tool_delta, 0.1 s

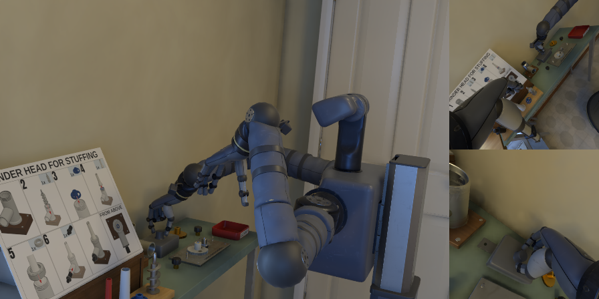R -163 602 1714, 0 100 0, -91 0 42, 18, tips 14 25 124, 16 71 125, 7 45 63, -10 41 57, -21 41 51. L 28 352 1277, 0 100 0, 71 0 -70, 96, tips 15 12 123, 21 -106 124, 4 -106 125, -13 -107 122, -28 -104 102. Base. Camera 669, 1 19 98, 100 -7 0

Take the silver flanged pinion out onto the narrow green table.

R498498486500500500501t500501500i499496500m500499511r500499510l500498508 B500500500
